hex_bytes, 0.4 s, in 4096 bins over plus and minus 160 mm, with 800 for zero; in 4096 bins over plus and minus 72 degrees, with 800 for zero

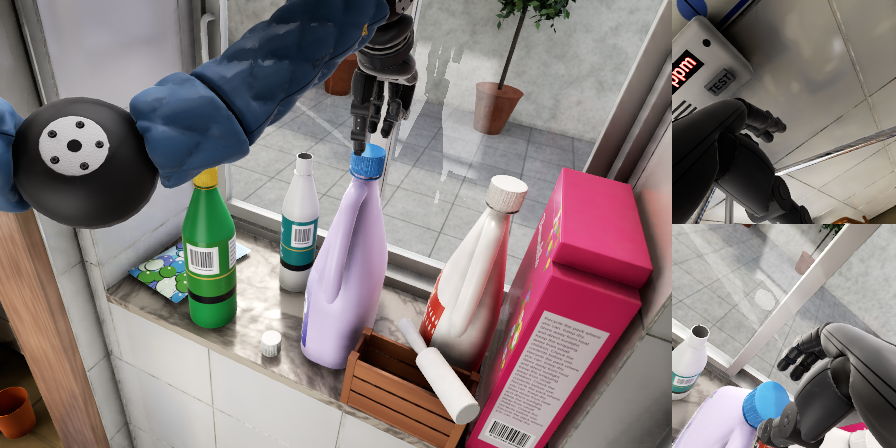R 74 239 576, 0 100 1, 42 -1 91, 57, tips 17 10 124, 27 83 125, 6 83 124, -13 40 67. L -752 153 878, 0 100 0, -40 0 -92, 96, tips 17 13 122, 29 -106 123, 6 -107 125, -18 -107 121. Camera 630, 6 56 82, 99 -11 0

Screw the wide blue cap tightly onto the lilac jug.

7FB7F39268008007FF67D8008008008008008008008008008008008007FE8018008008007FF000800800800800800800800800800800800800
